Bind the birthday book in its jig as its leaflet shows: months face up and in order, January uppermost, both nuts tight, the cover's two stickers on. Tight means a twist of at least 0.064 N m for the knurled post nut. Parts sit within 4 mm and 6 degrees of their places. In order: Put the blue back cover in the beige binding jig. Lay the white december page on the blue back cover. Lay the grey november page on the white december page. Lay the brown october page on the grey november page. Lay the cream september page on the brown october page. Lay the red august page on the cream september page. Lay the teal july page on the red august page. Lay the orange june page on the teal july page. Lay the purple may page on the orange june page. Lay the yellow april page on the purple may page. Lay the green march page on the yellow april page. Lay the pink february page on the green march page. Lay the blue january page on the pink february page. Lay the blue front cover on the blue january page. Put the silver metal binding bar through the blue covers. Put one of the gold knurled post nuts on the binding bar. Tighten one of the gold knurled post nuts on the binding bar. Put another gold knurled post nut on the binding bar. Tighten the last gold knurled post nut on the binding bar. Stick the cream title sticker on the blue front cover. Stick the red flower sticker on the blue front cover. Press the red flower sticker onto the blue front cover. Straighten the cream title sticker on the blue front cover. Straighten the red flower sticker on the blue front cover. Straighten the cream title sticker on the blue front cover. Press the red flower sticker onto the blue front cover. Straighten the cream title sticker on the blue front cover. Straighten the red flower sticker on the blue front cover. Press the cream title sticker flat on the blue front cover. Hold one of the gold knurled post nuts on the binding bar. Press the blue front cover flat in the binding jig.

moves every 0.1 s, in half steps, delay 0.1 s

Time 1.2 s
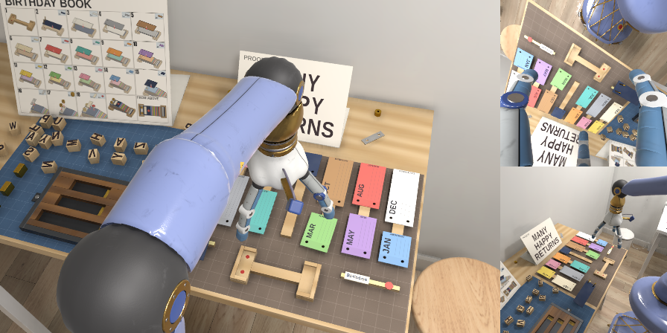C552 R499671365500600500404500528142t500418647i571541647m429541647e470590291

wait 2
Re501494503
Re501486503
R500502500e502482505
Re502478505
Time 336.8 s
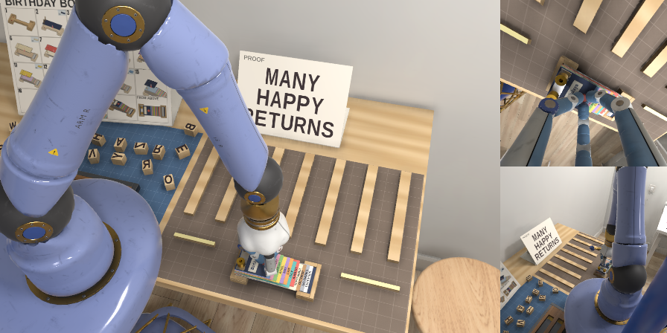C552 R492714362500600500595500470007t500492647i511506647m488507647e462576364

Rt500499500
Rt500498500
Rt500497500
hold
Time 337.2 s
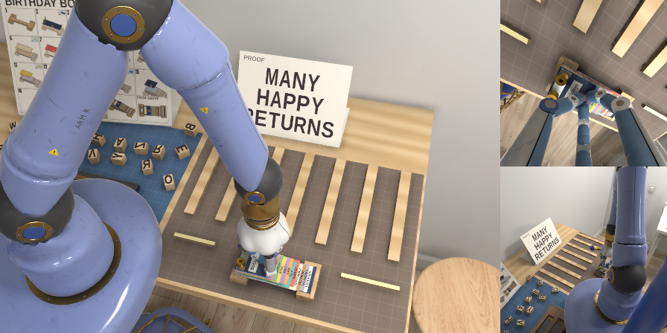C552 R493714362500600500595500470008t500492647i512506647m488507647e462576364

R500498500
Rt500501500
R498498499t500501500i501501500m499501500
R500496500m498501500
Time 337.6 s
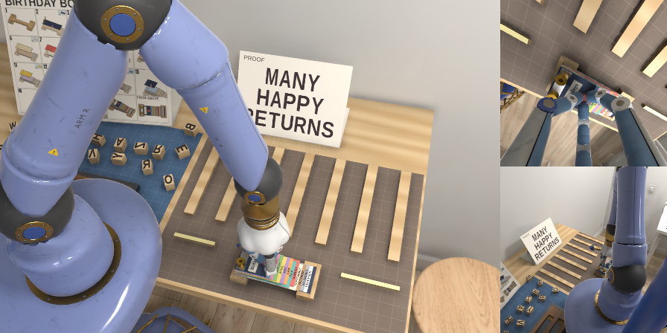C552 R492713362500600500595500470009t500491647i512506647m488507647e462576364

R500494500t500499500i501501500
Rm498501500
R500498500
Ri501500500
hold
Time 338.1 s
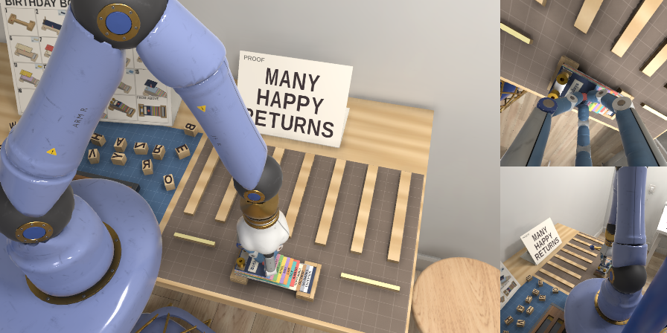C552 R492713362500600500595500470012t500490647i513507647m485508647e461575364

hold
R507498499
R514498497
R510504496
R503508499
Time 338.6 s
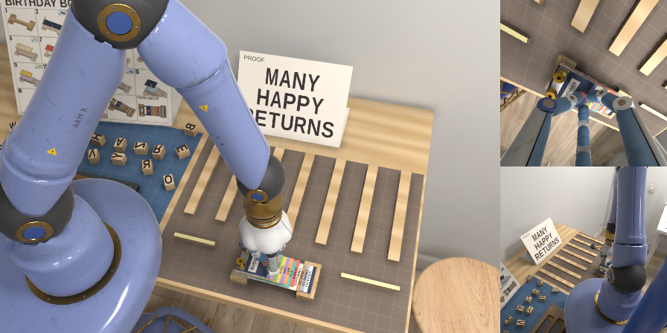C552 R494712362500600500595500470012t500490647i513507647m485508647e461575364

R500506500
R500504500
R500504500
hold
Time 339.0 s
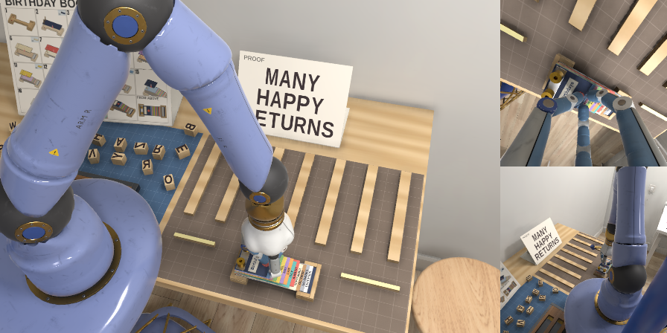C552 R494713362500600500595500470012t500491647i513507647m485508647e462576364

R500500500t500498501
R501494498t500497501
R500484500
R500478500t500499500
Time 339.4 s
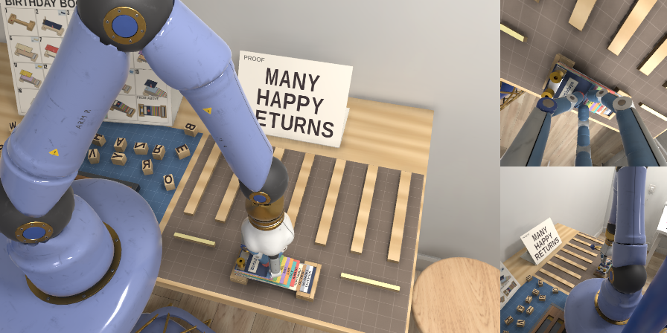C552 R494713362500600500595500470013t500490647i513507647m485508647e462576364

R500484500t500501500
hold
hold
Rt500501500
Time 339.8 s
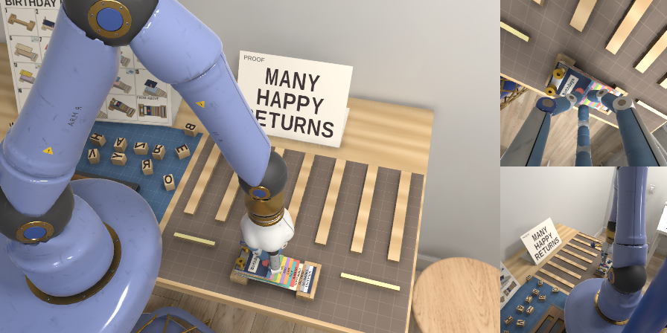C552 R494710361500600500596500470013t500489647i513507647m485508647e459574364

Rt500498500i502501500m498501500
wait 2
Rt500498500i502501500m498501500
hold
Rt500498500i502501500m498501500
Rt500498500i502501500m498501500
hold
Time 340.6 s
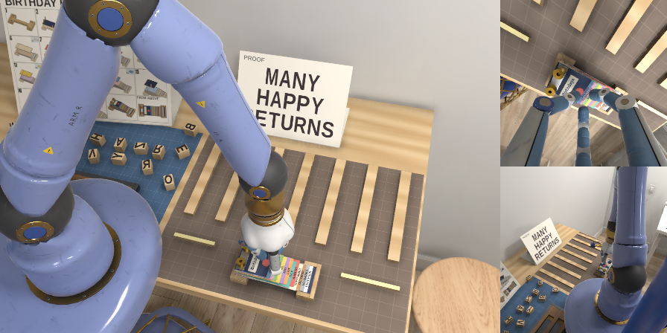C552 R494710361500600500595500470021t500485647i517509647m481510647e459574364

Rt500498500i502501500m498501500
Ri502501500
Rt500498500m498501500
Ri502501500
Rt500498500i502501500m498501500
R496498500t500498499
R481496505i502501499m498501499
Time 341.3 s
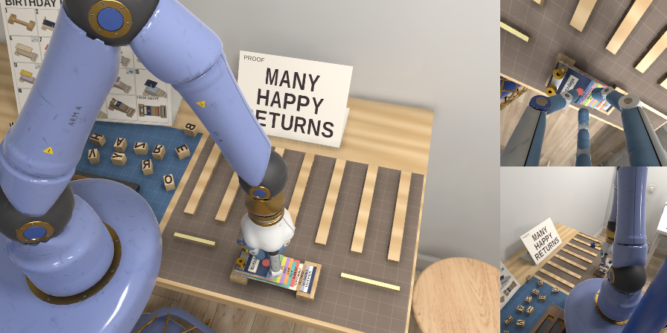C552 R494710361500600500595500470028t500482647i520511647m478512647e459574364

R467492508t500498499
R461494510t500498499i502501499m498501499
R464498509t500498499i502502500m498502500
R475500507t500497500i502502501m497502501
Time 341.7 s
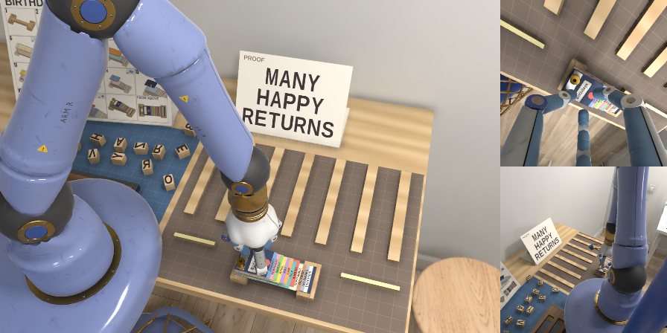C552 R487709363500600500595500470033t500479646i522512646m477513646e455572364

R486500503t500496500i503502500m497502500
R493500501t500496500m497502500
Rt500496501i502501500
Rt500495501i503502500
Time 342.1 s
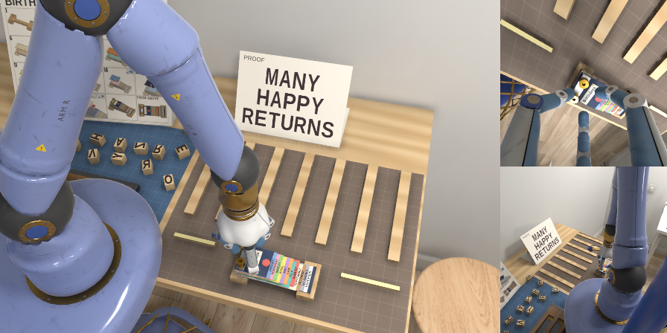C552 R484709364500600500595500470040t500475646i525514646m473515646e454571364

Rt500495501
Rt500496500
Rt500497500
hold
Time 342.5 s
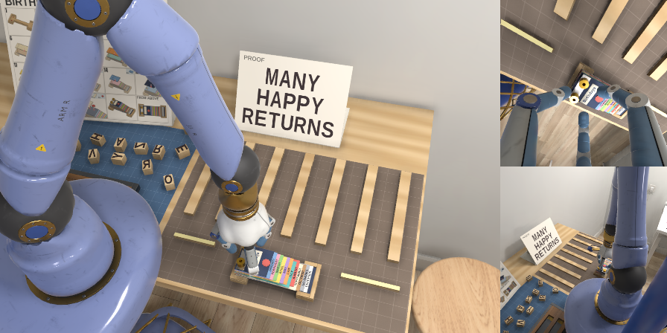C552 R484709364500600500595500470047t500470646i527516646m473516646e454571365

R499508502500502500500
R499516502
R499518502500502500500
R498516499
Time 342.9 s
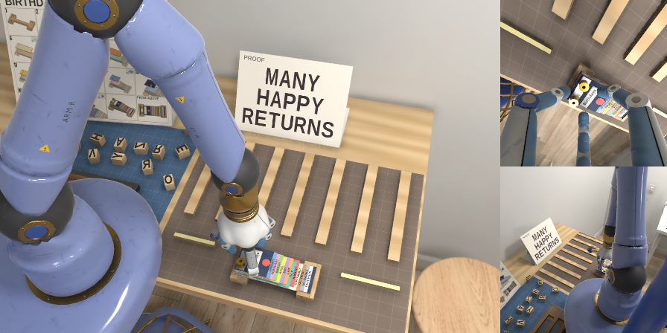C552 R484711364500600500595500469048t500468646i527516646m473516646e456572365

R500512500
R500510500
R500506500
hold
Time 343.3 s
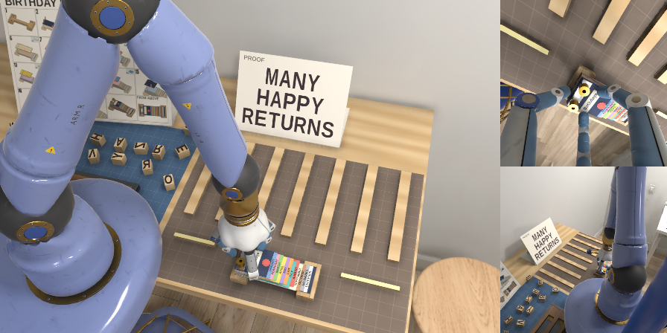C552 R484714364500600500595500469048t500468646i527516646m473516646e459574365

Ri501500501m499500501
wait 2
Ri496497501m504497501
hold
Ri496498501m504498501
Ri498500501m503499501
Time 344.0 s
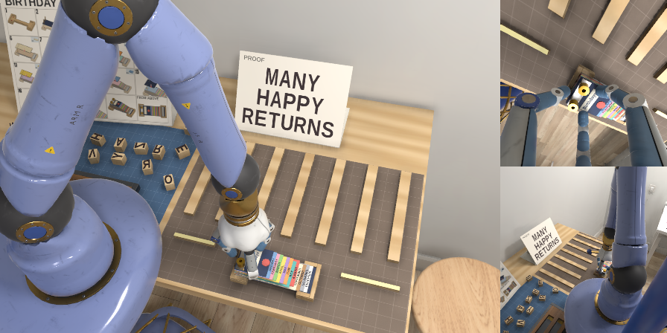C552 R484714364500600500595500469045t500468646i526514647m473515647e459574365

Ri499501501
Rm502500500
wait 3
R500502500
R500500500
R500496500
R499494502
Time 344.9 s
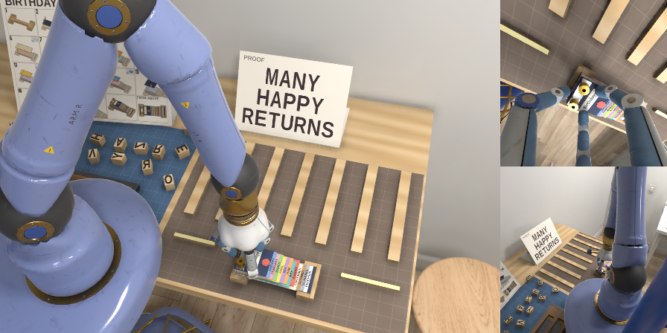C552 R484713364500600500595500469045t500468646i525514648m474515648e458573365

R498494504i498500500m502499500
R500498506500498500500i498499500m503499500
Rm503498500
Ri497498500
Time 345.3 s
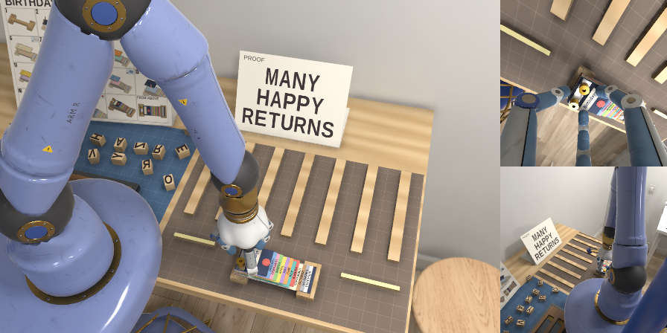C552 R484712365500600500595500469045t500468646i525515649m474515649e457573365

R500502500m503499500
R500504500i496498500
R500506500i496499500m503499500
Rm504499500
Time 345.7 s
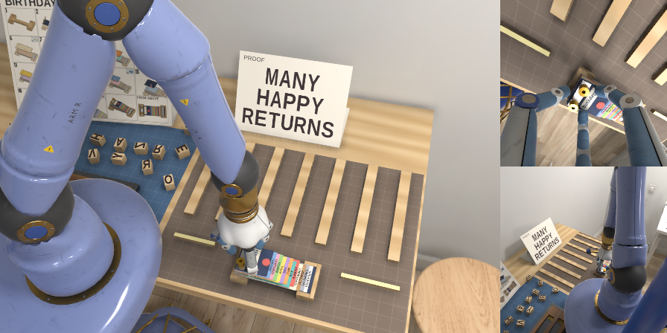C552 R484713365500600500595500470044t500468646i525514649m474514649e458573365

R500506500
hold
hold
R498508499
hold
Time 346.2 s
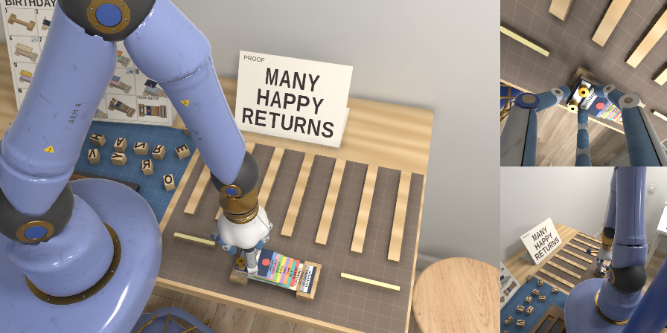C552 R484713365501600500595499470043t500468646i525513650m474513650e458573365

hold
R500508500i504502500m496502500
Ri506504500m493504500
Ri507504500
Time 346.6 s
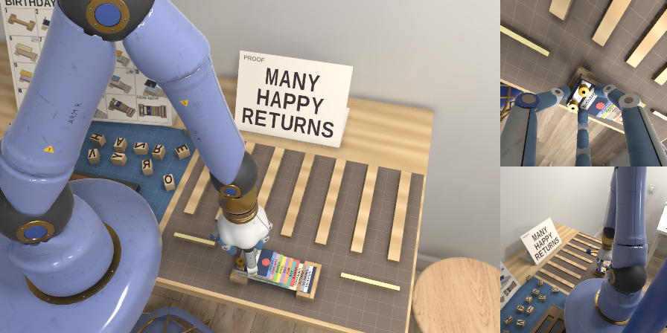C552 R484713365501600500595499470043t500468646i525513650m475513649e458573365

Ri509505501m491505501
Ri510505502m490504502
Ri508503502m492503502
hold
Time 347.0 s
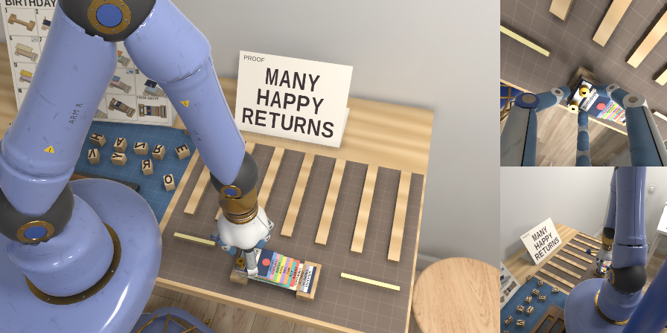C552 R484713365501600500595499470048t500468646i529515649m472515648e458573365

hold
Ri497498500m501500501
hold
hold
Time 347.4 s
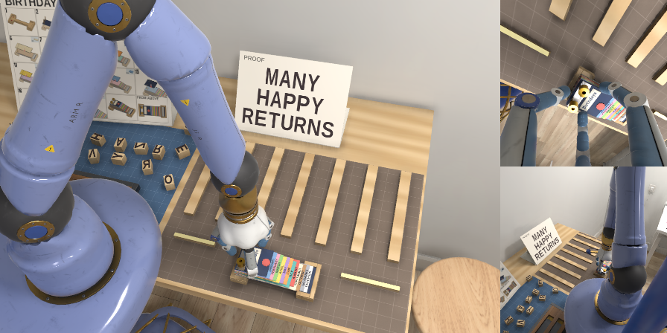C552 R484713365501600499595499470052t500468646i534517650m471515649e458574366

hold
R499502502i497500500
R499498502i496500500
R500496500i495499499
R500492500i495499499
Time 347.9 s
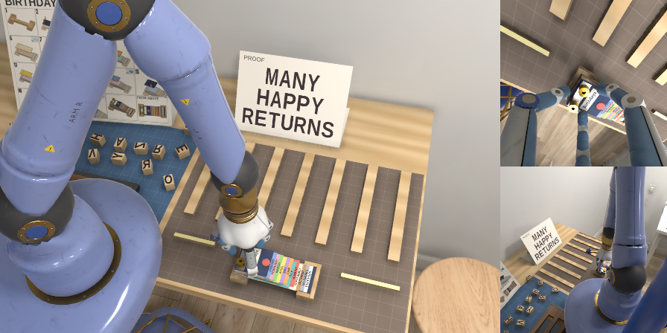C552 R484713365501600499595499470048t500468646i528515650m471515650e458573366

R500486500
R500482500i501500499
R500482500i504502499
R500486500
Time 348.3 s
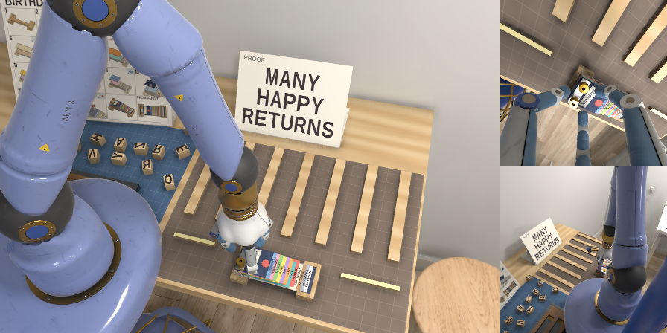C552 R484710365500600500595500470046t500468646i525514649m471515650e455572365

Ri503502498
hold
Ri501501499
hold
hold
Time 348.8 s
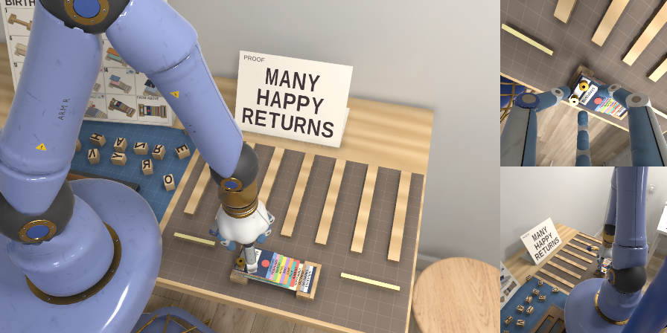C552 R484709365500600500595500470049t500468646i529516647m471515650e453571365

Rt500485502i496498502m507497500
Ri496498501m505499501
Rt500485501i496498501m505498501
Rt500485500i496498501m506497500
Rt500485499i496498501m507496499
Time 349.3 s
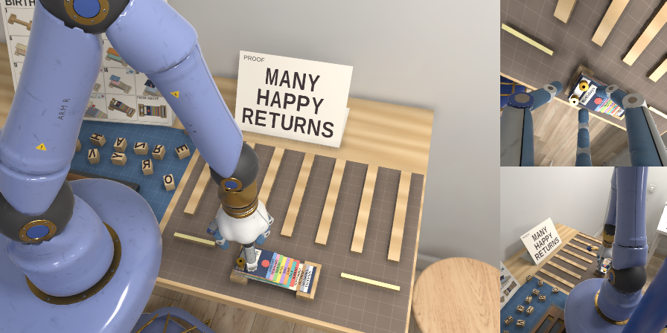C552 R484709365500600500595500470053t500453648i526515648m476514651e453571365

Rt500485498i496498501m508496498
Rt500488499i496498501m508496498
Ri495497500m507496498
Rt500494500i494497500m507496498
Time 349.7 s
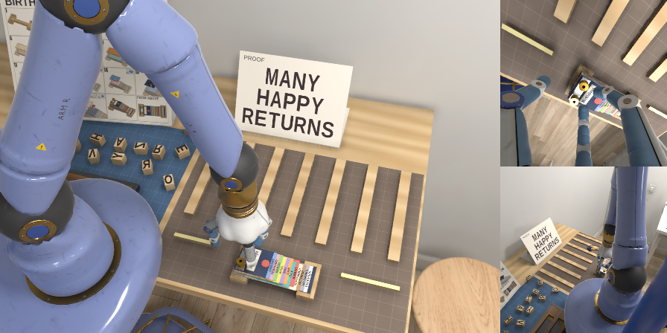C552 R484709365500600500595500470056t500435647i522513650m485509649e453571365

Rt500494500i493496499m506496498
Rt500495500i493496499
Ri493496498
R503500499i493496498
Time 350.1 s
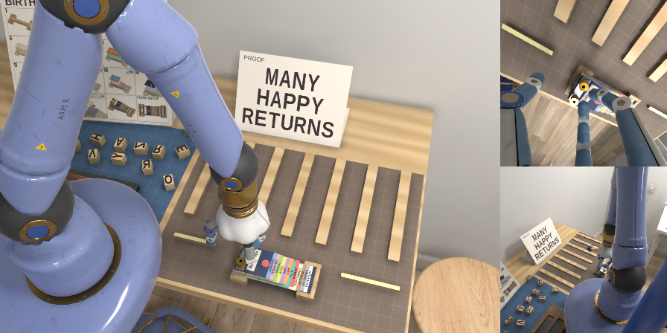C552 R484709365500600500595500470050t500427647i514508649m492504647e453571365

R511502494500504500500i495497498
R522504488500508500500
R535506484500512500500
R538510481500514500500
